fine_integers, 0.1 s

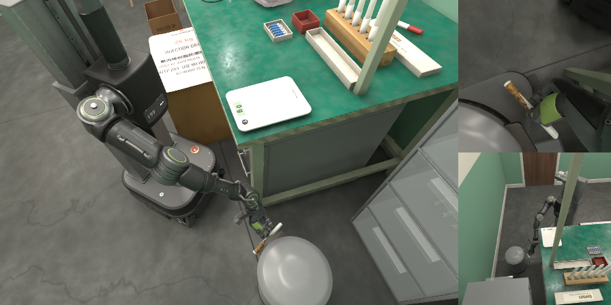R 592 -108 308, 84 -29 -46, -44 15 -89, 11, tips 16 35 114, 25 63 113, 6 61 114, -11 57 112, -28 59 99. Camera 688 -378 1315, -35 45 -82, 87 49 -10
59189,-10780,30813,-13206,18391,-11218,1064,1570,3512,11356,2456,6301,11276,619,6091,11429,-1119,5728,11171,-2799,5882,9908

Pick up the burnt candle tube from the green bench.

60204,-11148,31207,-12727,17640,-11771,0,1897,5412,10681,2377,5453,11088,569,5643,11230,-1125,5442,11077,-2787,5862,9943
